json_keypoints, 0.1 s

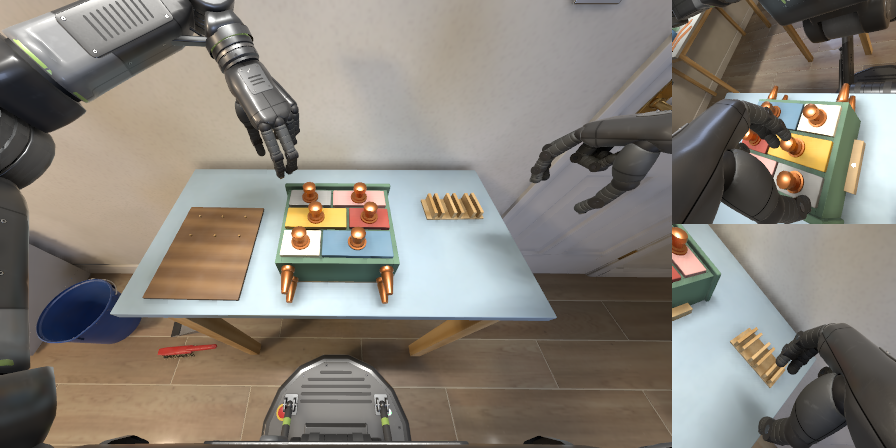R 381 -344 229, 0 0 -100, 94 33 0, 55, tips 15 12 125, 24 81 125, 6 82 125, -10 40 66, -22 39 59. L 467 113 219, 0 1 -100, 74 68 0, 60, tips 15 -9 124, 23 -84 126, 6 -85 126, -10 -40 66, -22 -40 59. Base. Head 0 46. Camera 134 -2 469, 60 0 -80, 0 -100 0
{"right": {"points": [381.8, -344.3, 349.2, 346.1, -356.8, 229.4, 416.4, -332.1, 229.1], "thumb": [14.7, 11.7, 124.5], "index": [23.8, 81.0, 125.3], "middle": [6.1, 81.5, 125.4], "ring": [-10.0, 39.9, 66.1], "little": [-21.6, 38.7, 59.4]}, "left": {"points": [467.6, 112.3, 339.2, 497.0, 140.4, 219.4, 437.9, 86.1, 219.1], "thumb": [15.3, -9.1, 124.5], "index": [23.4, -84.2, 125.6], "middle": [5.9, -84.6, 125.7], "ring": [-10.0, -40.5, 65.5], "little": [-21.7, -39.7, 58.5]}, "base": [0.0, 0.0, 0.000], "head": [0.001, 0.801]}

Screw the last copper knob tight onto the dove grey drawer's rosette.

{"right": {"points": [381.0, -344.0, 349.7, 345.4, -356.6, 229.9, 415.9, -331.9, 229.6], "thumb": [14.8, 11.0, 124.5], "index": [23.8, 80.8, 125.3], "middle": [6.1, 81.6, 125.4], "ring": [-10.0, 39.8, 66.1], "little": [-21.2, 39.2, 59.1]}, "left": {"points": [449.8, 165.0, 352.4, 463.2, 203.5, 232.5, 435.1, 128.0, 232.2], "thumb": [15.8, -9.0, 124.4], "index": [23.3, -84.0, 125.6], "middle": [6.0, -84.8, 125.7], "ring": [-10.0, -40.3, 65.2], "little": [-21.0, -39.8, 59.1]}}
